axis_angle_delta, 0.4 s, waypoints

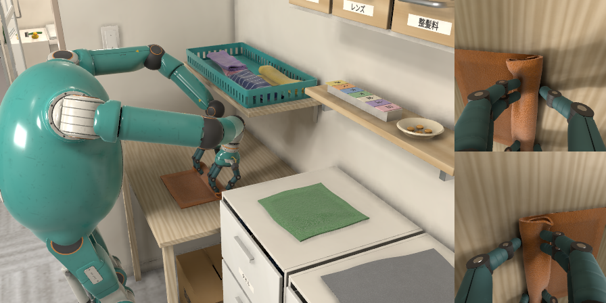R 466 -55 24, -20 3 -98, -98 1 20, 30, tips 0 -24 145, 12 23 146, -12 23 146. L 463 98 22, -21 -4 -98, 98 1 -21, 30, tips 0 24 145, 12 -24 146, -12 -23 146. Base. Camera -68 -1414 868, 34 83 -43, 92 -39 -3

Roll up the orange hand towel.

right position: -0.4 0.0 -0.1; rotation: 0.00 1.00 -0.01 2.5; gripper: 0.2; thumb: 0.0 1.7 -0.5; index: 0.0 -1.3 -0.3; middle: 0.0 -1.3 -0.3
left position: -0.4 0.0 0.0; rotation: 0.08 1.00 -0.01 2.9; gripper: 0.1; thumb: 0.0 -1.7 -0.5; index: 0.0 1.4 -0.3; middle: 0.0 1.4 -0.3
base: 0.0 0.0 0.0
